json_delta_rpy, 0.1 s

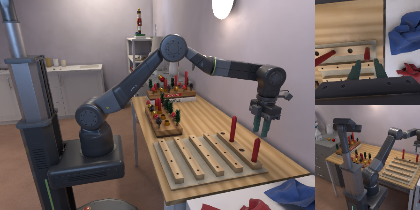R 712 -239 176, 0 0 -100, 1 -100 0, 35. Base. Camera 163 -826 550, 20 92 -35, 97 -22 -1

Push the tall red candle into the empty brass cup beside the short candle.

{"arm": {"position": {"x": -0.4, "y": -0.5, "z": -0.8}}}
